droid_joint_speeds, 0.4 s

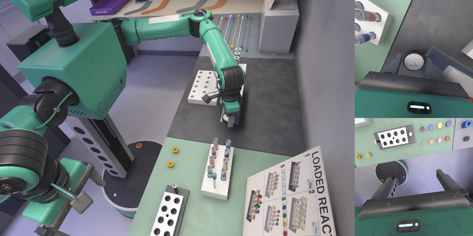R joints 11 94 17 119 -72 112 -147, 381 -480 321, 0 0 -100, 0 -100 0, 110. L joints 90 18 -96 83 -89 84 85, 634 23 99, 0 0 -100, -34 94 0, 58. Torso joints 640. Base. Camera 680 -546 748, -30 61 -74, 95 28 -15

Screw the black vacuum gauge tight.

[0.00, 0.00, 0.00, 0.00, 0.00, 0.00, 0.00, 0.00, 0.00, 0.00, 0.00, 0.00, 0.00, 0.00, 0.06, 0.84, 0.000, 0.000, 0.000, 0.000]
